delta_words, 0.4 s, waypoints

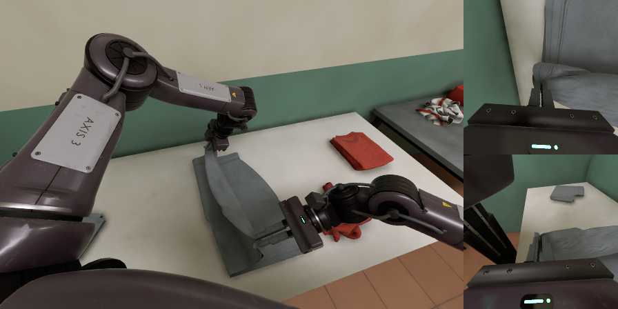R 71 449 123, -87 44 -23, -26 0 97, 6. L -90 518 492, -41 88 22, 24 34 -91, 3. Base. Head 14 49. Camera 646, 0 75 66, 100 0 0

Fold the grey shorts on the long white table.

R right 0 open 1 L left 1 tipaway 0 close 2 B500500500
